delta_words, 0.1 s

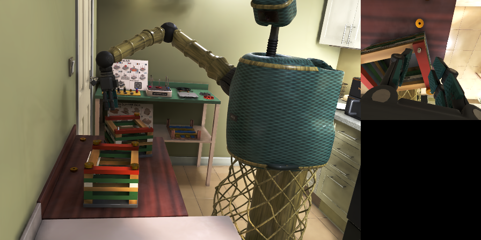R -315 425 1575, 16 99 -1, 11 0 99, 46. Base. Camera 626, 2 29 96, 100 -9 0

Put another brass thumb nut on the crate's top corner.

R left 21 down 5 near 8 ccw 9 tipright 2 B500500500
